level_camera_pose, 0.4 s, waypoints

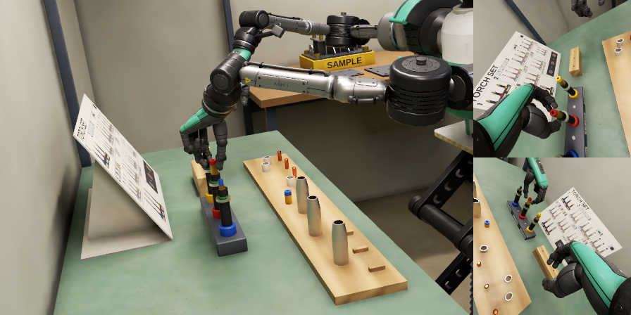R -39 337 1415, 0 100 0, -73 0 -68, 29, tips 15 25 124, 23 69 126, 6 69 125, -10 40 66, -21 39 59. L -97 381 1105, 0 100 0, 69 0 -72, 22, tips 15 -28 124, 23 -65 125, 6 -65 126, -10 -40 66, -22 -39 60. Base. Camera 519, -4 32 95, 99 12 0
R490584604500600500427500432029t500500500i500500500m500500500r500500500l500500500 L476595526500600500569500428022t500500500i500500500m500500500r500500500l500500500 B500500500

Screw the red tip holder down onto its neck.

L476595526498600494594499467022
